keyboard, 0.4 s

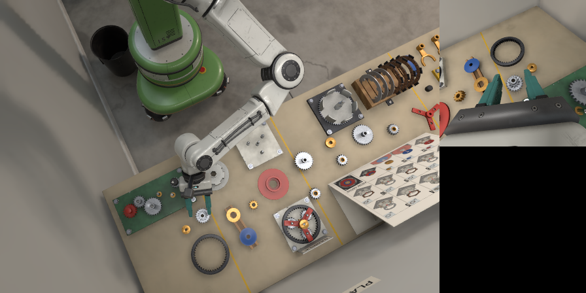R -59 986 15, 9 64 -76, -99 0 -12, 48. Camera 1073, 0 98 22, 100 -1 0

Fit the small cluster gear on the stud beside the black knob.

> d3 f27 s13
